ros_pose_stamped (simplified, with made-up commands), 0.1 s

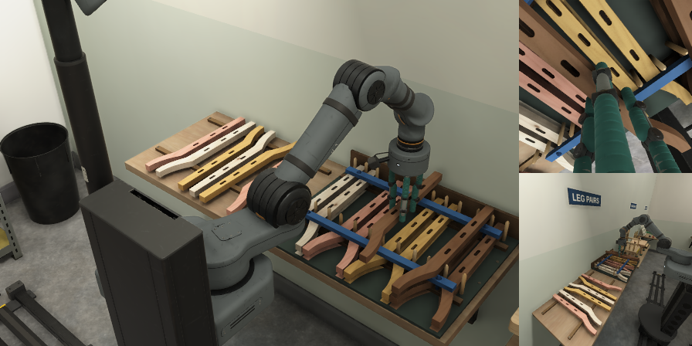R 628 -94 126, -1 0 -100, 3 -100 0, 43. Base. Camera -533 -729 1159, 58 58 -57, 68 -73 -5
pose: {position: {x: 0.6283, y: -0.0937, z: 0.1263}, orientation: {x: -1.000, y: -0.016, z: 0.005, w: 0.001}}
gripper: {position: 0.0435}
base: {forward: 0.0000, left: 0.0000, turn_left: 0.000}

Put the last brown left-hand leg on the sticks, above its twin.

pose: {position: {x: 0.6291, y: -0.1552, z: 0.1274}, orientation: {x: -1.000, y: -0.015, z: 0.004, w: -0.001}}
gripper: {position: 0.0320}
base: {forward: 0.0000, left: 0.0001, turn_left: 0.000}
